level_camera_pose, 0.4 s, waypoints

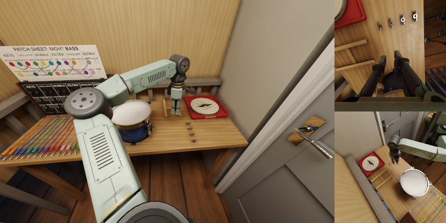R 48 386 494, -1 100 0, -16 0 -99, 20. Head -16 39. Camera 532, 0 63 78, 100 0 0
R512596373499600500484500401020 E500500

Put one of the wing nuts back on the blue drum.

R535620369500600500509500400021
